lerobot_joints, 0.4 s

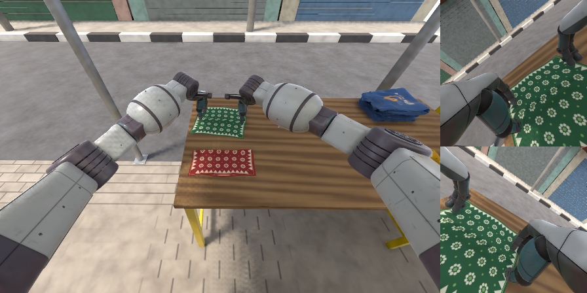R joints 90 27 -72 74 38 -66 55, 932 -116 843, -1 0 -100, 100 -10 -1, 44, tips 21 25 153, 30 90 155, 6 90 155. L joints 83 21 -54 65 38 -62 26, 963 99 843, 0 0 -100, -98 18 0, 38, tips 21 -29 153, 30 -87 155, 6 -87 154. Torso joints 459. Base. Head 0 48. Camera 205 0 1415, 67 0 -74, 0 -100 0
{"right_j1.pos": 90.5, "right_j2.pos": 27.5, "right_j3.pos": -72.3, "right_j4.pos": 73.6, "right_j5.pos": 38.4, "right_j6.pos": -66.0, "right_j7.pos": 55.0, "right_grip.pos": 37, "right_thumb_x.pos": 21.1, "right_thumb_y.pos": 25.2, "right_thumb_z.pos": 152.9, "right_index_x.pos": 29.6, "right_index_y.pos": 89.9, "right_index_z.pos": 154.9, "right_middle_x.pos": 5.7, "right_middle_y.pos": 90.0, "right_middle_z.pos": 154.6, "left_j1.pos": 83.4, "left_j2.pos": 20.9, "left_j3.pos": -54.2, "left_j4.pos": 65.4, "left_j5.pos": 38.0, "left_j6.pos": -62.2, "left_j7.pos": 25.8, "left_grip.pos": 32, "left_thumb_x.pos": 21.0, "left_thumb_y.pos": -29.1, "left_thumb_z.pos": 153.2, "left_index_x.pos": 29.5, "left_index_y.pos": -87.1, "left_index_z.pos": 154.7, "left_middle_x.pos": 5.7, "left_middle_y.pos": -87.0, "left_middle_z.pos": 154.2, "t1.pos": 459.1, "forward.pos": 0.0, "left.pos": 0.0, "turn_left.pos": 0.0, "pan.pos": 0.0, "tilt.pos": 48.1}

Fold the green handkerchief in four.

{"right_j1.pos": 89.7, "right_j2.pos": 27.1, "right_j3.pos": -72.3, "right_j4.pos": 72.8, "right_j5.pos": 37.8, "right_j6.pos": -65.1, "right_j7.pos": 55.0, "right_grip.pos": 37, "right_thumb_x.pos": 21.4, "right_thumb_y.pos": 25.3, "right_thumb_z.pos": 152.9, "right_index_x.pos": 29.6, "right_index_y.pos": 89.9, "right_index_z.pos": 154.9, "right_middle_x.pos": 5.7, "right_middle_y.pos": 89.6, "right_middle_z.pos": 154.3, "left_j1.pos": 82.8, "left_j2.pos": 20.6, "left_j3.pos": -54.3, "left_j4.pos": 64.5, "left_j5.pos": 37.6, "left_j6.pos": -61.2, "left_j7.pos": 25.6, "left_grip.pos": 32, "left_thumb_x.pos": 21.1, "left_thumb_y.pos": -28.8, "left_thumb_z.pos": 153.2, "left_index_x.pos": 29.5, "left_index_y.pos": -86.9, "left_index_z.pos": 154.5, "left_middle_x.pos": 5.8, "left_middle_y.pos": -86.8, "left_middle_z.pos": 154.2, "t1.pos": 459.0, "forward.pos": 0.0, "left.pos": 0.1, "turn_left.pos": 0.0, "pan.pos": -0.1, "tilt.pos": 48.1}
